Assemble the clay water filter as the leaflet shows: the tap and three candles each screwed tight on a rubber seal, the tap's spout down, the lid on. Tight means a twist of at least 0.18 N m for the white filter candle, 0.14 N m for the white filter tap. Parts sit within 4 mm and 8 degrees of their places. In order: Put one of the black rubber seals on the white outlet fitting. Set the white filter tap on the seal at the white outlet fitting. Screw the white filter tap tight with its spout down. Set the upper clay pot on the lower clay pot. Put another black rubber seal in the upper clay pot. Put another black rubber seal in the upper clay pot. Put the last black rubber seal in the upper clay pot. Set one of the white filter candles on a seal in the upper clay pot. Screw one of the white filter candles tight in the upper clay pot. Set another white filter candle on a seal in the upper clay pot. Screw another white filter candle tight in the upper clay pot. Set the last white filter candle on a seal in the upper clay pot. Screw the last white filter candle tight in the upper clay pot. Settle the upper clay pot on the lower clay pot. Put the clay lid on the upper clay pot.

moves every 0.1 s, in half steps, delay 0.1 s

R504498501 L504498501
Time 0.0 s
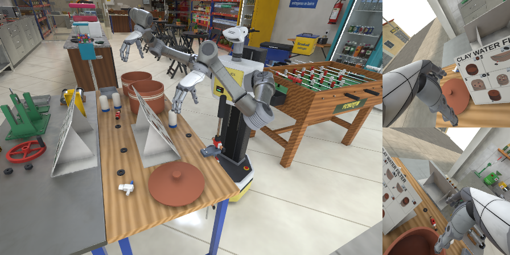C533 R418570549500600500429500429104t509490633i525612635m507613635r489613631e441571636 L497590438500600500571500571104t509510633i525388635m507387635r489387631e579598433

B499502500
B496508500
B491516500
B487524500
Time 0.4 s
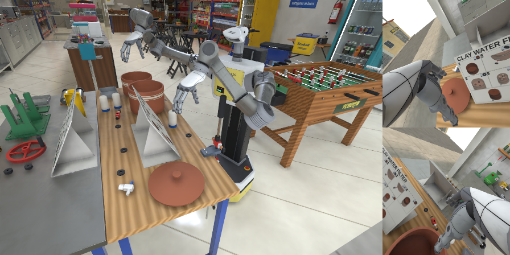C533 R420571549501600500429501429104t509490633i525612635m507613635r489613631e443571636 L499590437501600500571500571104t509510633i525388635m507387635r489387631e580598432

B483532500
B479539500
B476545500
B473550500
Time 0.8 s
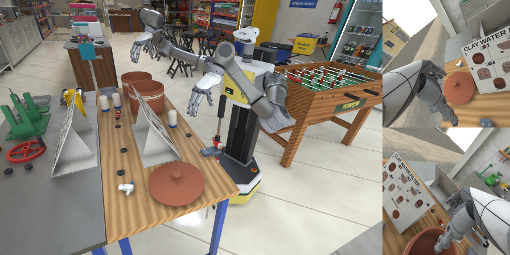C533 R437570544500600500429500429104t509490633i525612635m507613635r489613631e457571631 L516590432500600500571500571104t509510633i525388635m507387635r489387631e595598428

B470554500
B469557500
R504496501 B468559501
B467561501
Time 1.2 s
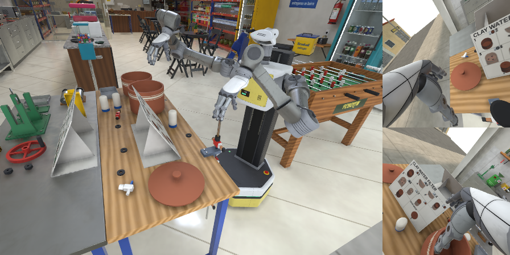C533 R463570536500600500429500429104t509490633i525612635m507613635r489613631e482571624 L542590424500600500571500571104t509510633i525388635m507387635r489387631e620598421

B467561500
B468559500
B469557500
B471554500
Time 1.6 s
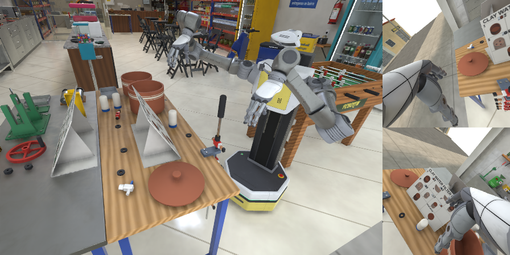C533 R492570527500600500429500429104t509490633i525612635m507613635r489613631e511571615 L571590416500600500571500571104t509510633i525388635m507387635r489387631e649598412

B474549500
L500500500 B477543500
B480537500
B483531500
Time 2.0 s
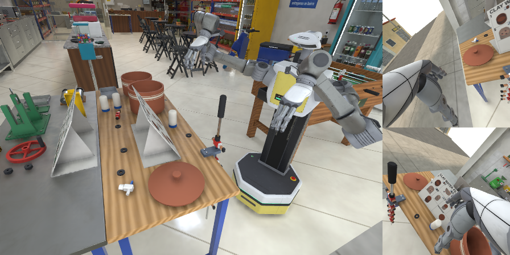C533 R515570520500600500429500429104t509490633i525612635m507613635r489613631e534571608 L594590409500600500571500571104t509510633i525388635m507387635r489387631e672598405

B487523500
B492515501
B496507501
hold
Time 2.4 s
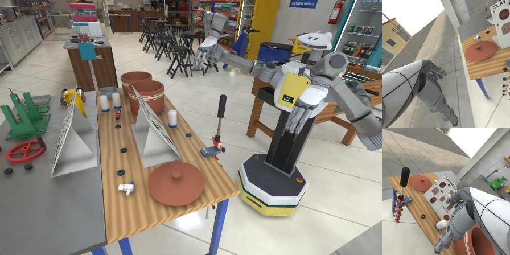C533 R525570517500600500430500429104t509490633i525612635m507613635r489613631e546571604 L604590406500600500571500571104t509510633i525388635m507387635r489387631e684598402

hold
hold
hold
hold
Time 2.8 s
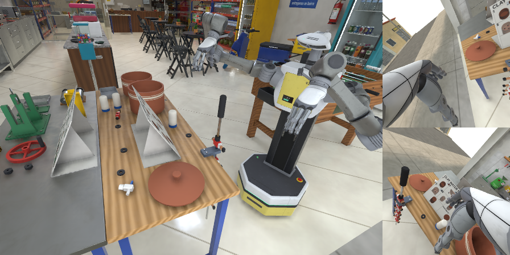C533 R524571518500600500430500429104t509490633i525612635m507613635r489613631e547571604 L603590406500600500571500571104t509510633i525388635m507387635r489387631e685598402

hold
hold
hold
Ri499500500m500496500
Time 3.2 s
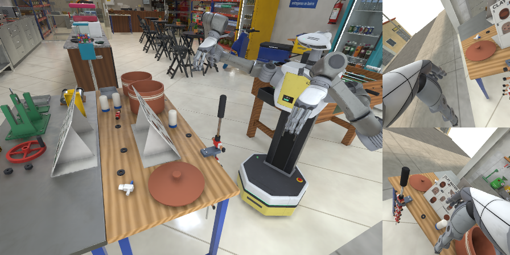C533 R524570518500600500430500429104t509490633i525612635m507613635r489613631e547571604 L603590406500600500571500571104t509510633i525388635m507387635r489387631e685598402

Ri497500500m499475496r499483501
Ri494500500m499446477r499454491
Ri493500499m500443458r500434460
Rm501463453r501449443
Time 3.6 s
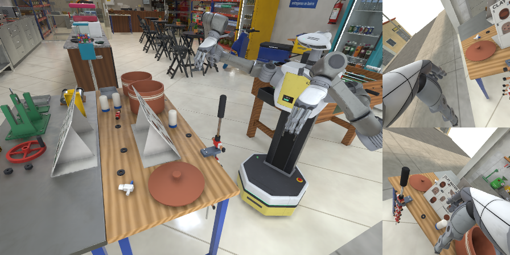C533 R524570518500600500430500429086t509490633i521612635m506572623r488581629e547571604 L603590406500600500571500571104t509510633i525388635m507387635r489387631e685598402

Rm501486471r502477451
Rm501496488
Rm500499494
Rr500500498
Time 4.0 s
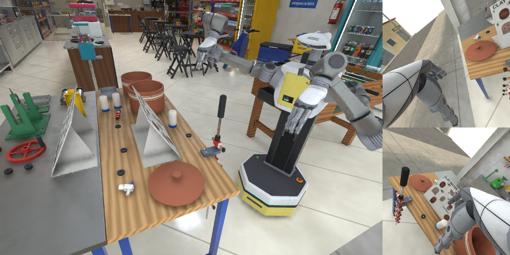C533 R524570518500600500430500429074t509490633i517612634m507547585r489543573e547571604 L603590406500600500571500571104t509510633i525388635m507387635r489387631e685598402

hold
Rt500504501i499493502
R501504496500506500500t501507501i499489502
R494512489498512501500t502510500i500487501
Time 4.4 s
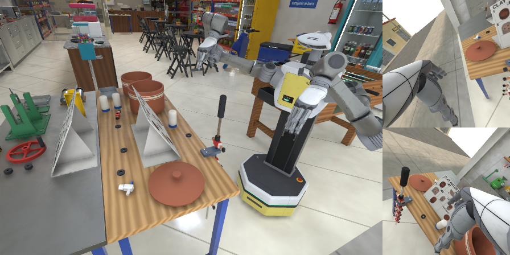C533 R524571518500600500429500429070t509492634i516609635m507548581r489543572e547571604 L603590406500600500571500571104t509510633i525388635m507387635r489387631e685598402

R485526478496524499500t502510500i500488500
R478538468493536498500t502510500i500490497
R470550458491546499500t502510497i500490493
R466558453491554499500t502510494i500490491
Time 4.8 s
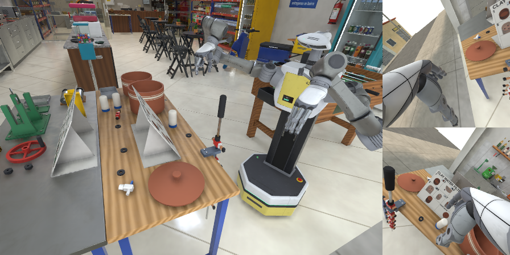C533 R519578512501600496416499446049t511504634i516593634m507548581r489543572e545572602 L603590406500600500571500571104t509510633i525388635m507387635r489387631e685598402

R464562449491556499500t502510491i500491491
R464562449491558499500t502509491i500496495
R464564449491558499500t501504495i500497497
R464564449490556502500t501503497i500499499
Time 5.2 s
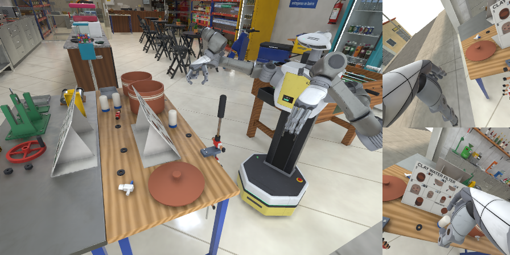C533 R511592501501599489401499486031t514517624i516582624m507548581r489543572e542576591 L603590406500600500571500571104t509510633i525388635m507387635r489387631e685598402

R468566454492550501500e491520435
R476568462494542500500t500501501e495514444
R485570476496530501500t500502503i501496499m500499499r500500499e496526465
R491574486496518501500t500500499i500501500r500501500
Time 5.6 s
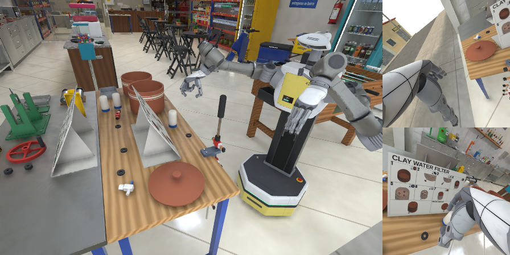C533 R504607491497599484402500521030t514519623i516581623m507548581r489543571e540581578 L603590406500600500571500571104t509510633i525388635m507387635r489387631e684598402

R498578494t500501499i500498499r500501500
R502578499t500500498i499502501r500500501
R503578501i500501500
R503578501m500500501
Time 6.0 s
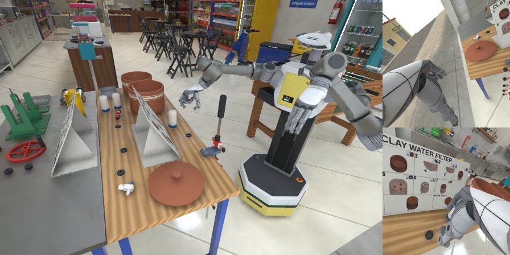C533 R503624490496599483403500526028t515519623i517581623m507547580r489544572e539588577 L603590406500600500571500571104t509510633i525388635m507387635r489387631e685598402

R503578501
R503578501
R502570499
R504558499
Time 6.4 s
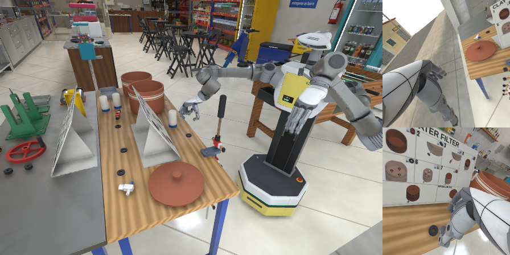C533 R503642490496599483403500526029t515519622i517582623m506547581r489543572e539596579 L603590406500600500571500571104t509510633i525388635m507387635r489387631e685598402

R503542501
R503528501
R503512501
R503502501e501512496
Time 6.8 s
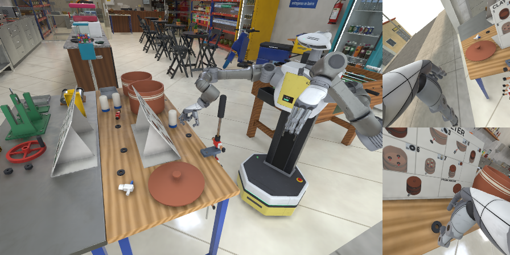C533 R503651490496599483403500526029t515519622i517582623m506547581r489543572e540601579 L603590406500600500571500571104t509510633i525388635m507387635r489387631e685598402

R503498501
hold
hold
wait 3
R504496501
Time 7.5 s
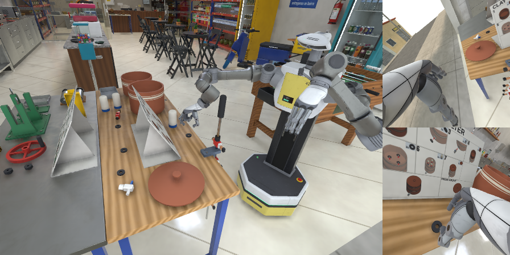C533 R503651490496598483403500526029t515519622i517582623m507547581r489543572e540602579 L603590406500600500571500571104t509510633i525388635m507387635r489387631e684598402

hold
R504496501
hold
hold
R502512499
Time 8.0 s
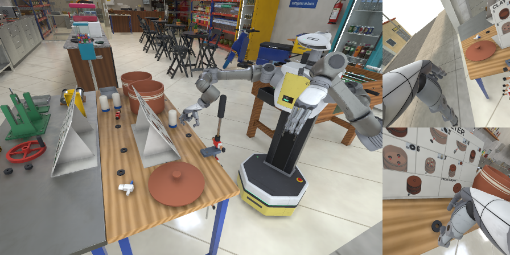C533 R503651490496598483403500526029t515519622i517582623m506547581r489543572e540602579 L603590406500600500571500571104t509510633i525388635m507387635r489387631e684598402

R504526499
R505544496500502500500
R504552494
R505546496
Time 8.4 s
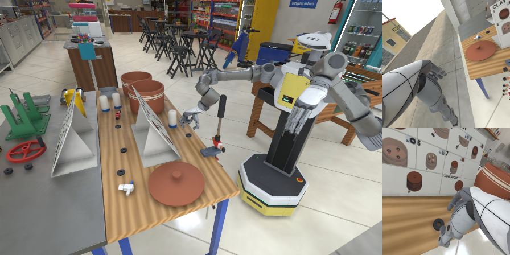C533 R503657489496599483404500527029t515519622i517582623m507547581r489543572e540605578 L603590406500600500571500571104t509510633i525388635m507387635r489387631e684598402

R504532499
R502522499
R503518501
R503512501
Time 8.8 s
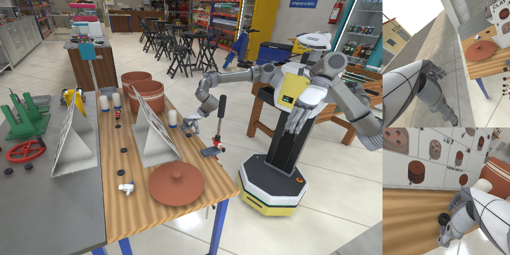C533 R503665489496599483404500527029t515519622i517582623m506547581r489543572e541609577 L603590406500600500571500571104t509510633i525388635m507387635r489387631e684598402

R503506501
R503502501
hold
hold
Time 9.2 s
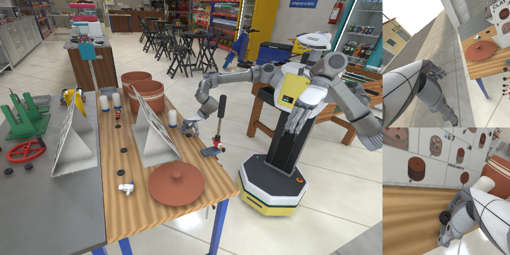C533 R504667489496598483404500527028t515520622i517582623m507547581r489543572e541609577 L603590406500600500571500571104t509510633i525388635m507387635r489387631e684598402

Rt500503500i500497500
Rt501505500i501495500
hold
Rt501504500i501496500
Rt501504500i500496500
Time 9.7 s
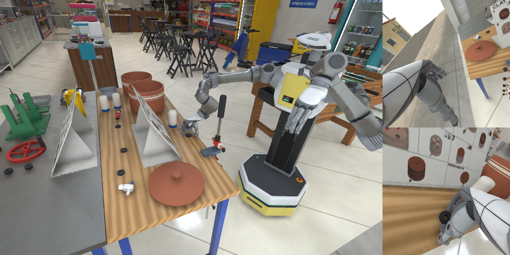C533 R504667489496599483404500527022t515524622i517577623m507547581r489543572e541610577 L603590406500600500571500571104t509510633i525388635m507387635r489387631e684598402

Rt501504500i500496500
Rt501504500i500496500
Rt500504500i500496500
R502498499t500501500i500499500r500500499
Rt500501500i500499500m500500498r500500498
Rt500503499i500497499m500500497r500500497
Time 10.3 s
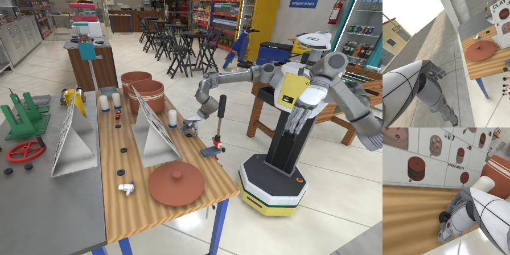C533 R504667489495599483404500527016t516528622i517573623m507547580r489543572e541610577 L603590406500600500571500571104t509510633i525388635m507387635r489387631e684598402

Rm500500497r500500497
Rm500500497r500500497
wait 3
Rt500502500m500501499r500501499
R503496501
hold
R502494499
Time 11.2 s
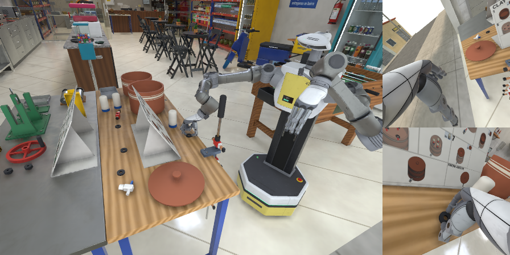C533 R504667489496598483404500527016t516528622i518573623m507547575r489544567e541610577 L603590406500600500571500571104t509510633i525388635m507387635r489387631e684598402

hold
R503494501
R503494501
R503492501
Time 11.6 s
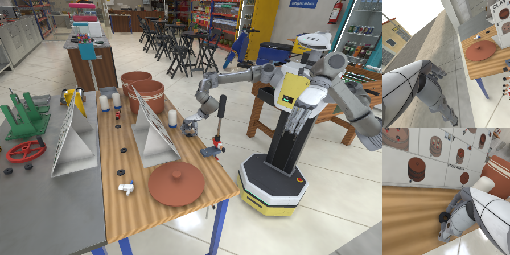C533 R504667489496599483404500527016t516528622i518573623m507548575r489544566e541609577 L603590406500600500571500571104t509510633i525388635m507387635r489387631e684598402

R502488499
R502480499
R503468501
R503452501
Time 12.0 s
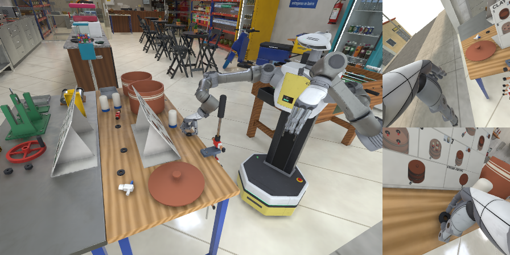C533 R503664489495598483404500527016t516528622i518573623m507548575r489544566e540608577 L603590406500600500571500571104t509510633i525388635m507387635r489387631e684598402

R503436501
R503424501
R502416499e497470492
R502412499e498468488
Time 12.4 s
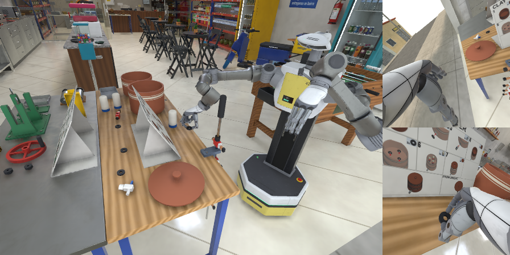C533 R503652489495598483404500527016t516528622i518573623m507548575r489544566e540602578 L603590406500600500571500571104t509510633i525388635m507387635r489387631e684598402

R503412501e497466492
R503414501
R502414499
R504412499
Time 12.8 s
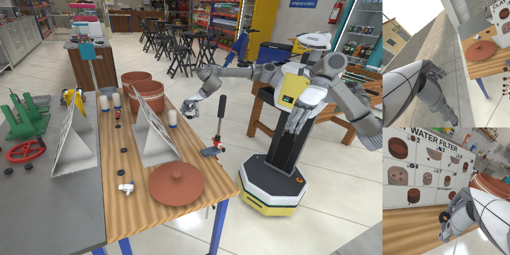C533 R503633489495598483404500527016t516528622i518573623m507548575r489544566e539594577 L603590406500600500571500571104t509510633i525388635m507387635r489387631e684598402

R503414501
R502418506498502501500
R501428515494506500500
R499450532485514499500
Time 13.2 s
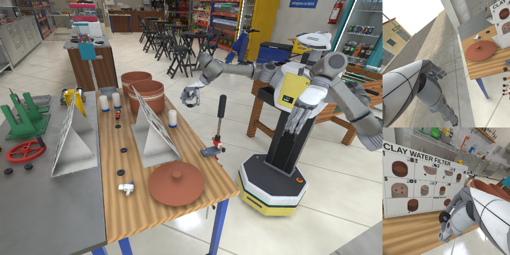C533 R503615489495598483404500528016t516528622i518573623m507548575r489544566e539585576 L603590406500600500571500571104t509510633i525388635m507387635r489387631e684598402

R497474555476522498500
R495502579465532498500
R495522596458540496500
R495532602454544496500e528526622
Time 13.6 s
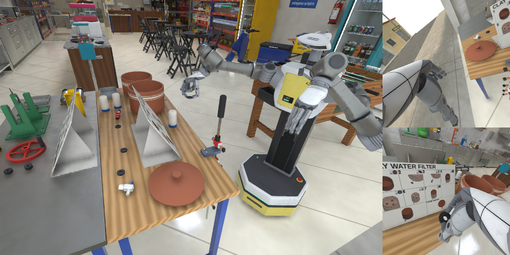C533 R502609500492594466410507542016t516528622i518573623m507548575r489544566e541584589 L603590406500600500571500571104t509510633i525388635m507387635r489387631e684598402

R495534604452546496500
R495536604452546496500t500502500i500499500
R497534601452546496500t500501500i500500501m500499505r500499505
R497534601454544496500t500504500i500497501
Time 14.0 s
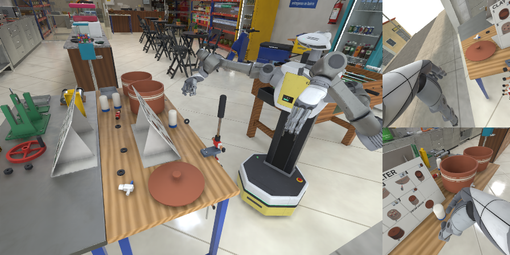C533 R500616521477577440429529564013t516530622i518570623m507548575r489544566e550586617 L603590406500600500571500571104t509510633i525388635m507387635r489387631e685598402

R497534601454544496500t501504501i501496501
R498534599452544496500t501504500i501495500
R501524572464532496500t501505500i501495500m500501501
R503508531486514497500t501505500i500495500
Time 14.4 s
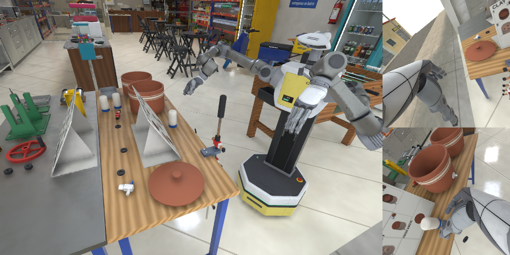C533 R497623542456552427453555569007t517534622i519567624m507546580r489543571e567566636 L603590406500600500571500571104t509510633i525388635m507387635r489387631e685598402

Rt501505500i500495500
Rt501505500i500495500
Rt501505500i501495500
Rt501505500i501495500
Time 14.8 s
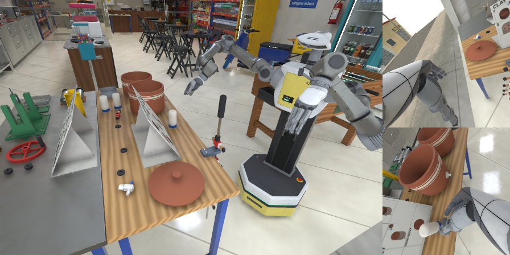C533 R497625546452548427458561568000t518540622i519562624m507547580r489543571e570560636 L603590406500600500571500571104t509510633i525388635m507387635r489387631e685598402

Rt501505500i501495499
Rt500502500i500497499m500500499
Rt500502499i500497498m500500497r500500498
Rt500503499i500496499m500500496r500500497
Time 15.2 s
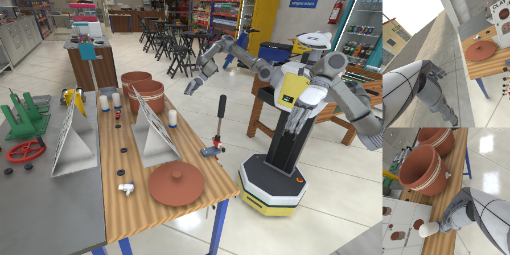C533 R497624546452549427458560568000t519544623i520558624m507547580r489543571e570560637 L603590406500600500571500571104t509510633i525388635m507387635r489387631e685598402

Rr500500497
Rm500500497r500501497
hold
Ri501497498
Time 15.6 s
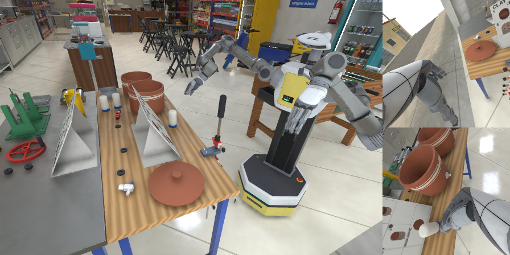C533 R497624546452549427458560568000t519544623i519557624m507547576r489544568e570560637 L603590406500600500571500571104t509510633i525388635m507387635r489387631e685598402

hold
hold
hold
B500502500
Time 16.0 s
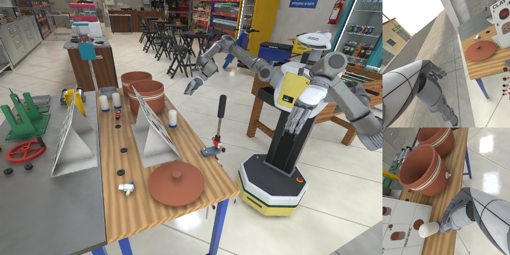C533 R497624546452549427458560568000t519544623i520556624m507547575r489545567e570560637 L603590406500600500571500571104t509510633i525388635m507387635r489387631e685598402

B498508500
B495519500
Ri500498499 B492530500
B490540500
